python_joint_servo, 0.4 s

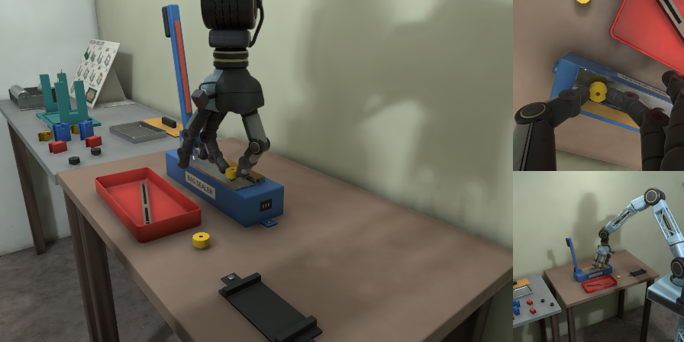R joints 20 41 33 104 -32 44 -63, 714 54 99, 0 0 -100, -6 100 0, 21, tips 0 -24 175, 30 94 176, 0 20 177, -30 95 176. Torso joints 531. Camera 171 -388 355, 76 54 -36, 58 -81 1
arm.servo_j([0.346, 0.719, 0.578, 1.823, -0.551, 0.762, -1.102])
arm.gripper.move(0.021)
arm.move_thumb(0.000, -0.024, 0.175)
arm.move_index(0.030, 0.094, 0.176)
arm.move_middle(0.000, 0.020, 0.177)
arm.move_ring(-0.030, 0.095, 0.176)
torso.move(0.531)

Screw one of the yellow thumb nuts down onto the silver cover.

arm.servo_j([0.198, 0.670, 0.373, 1.823, -0.351, 0.714, -0.440])
arm.gripper.move(0.006)
arm.move_thumb(0.000, -0.012, 0.171)
arm.move_middle(0.000, 0.002, 0.170)
